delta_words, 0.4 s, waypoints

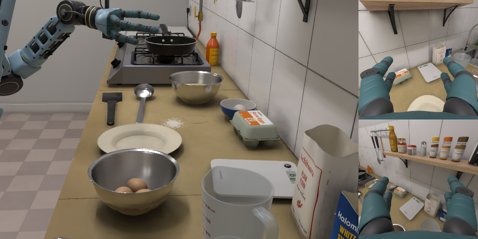R -7 -39 565, 77 11 63, 64 -5 -77, 112, tips 19 -66 131, 19 66 131, -19 66 131, -19 -66 131. L -88 141 991, 92 12 -36, -37 11 -92, 98, tips 19 57 131, 19 -58 132, -19 -58 132, -19 58 132. Camera 474, 1 37 93, 100 -3 0

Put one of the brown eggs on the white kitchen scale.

R down 1 L right 49 down 43 near 73 tipaway 3 cw 2 tipleft 10 close 31t500484500i500516500m500516500r500484500
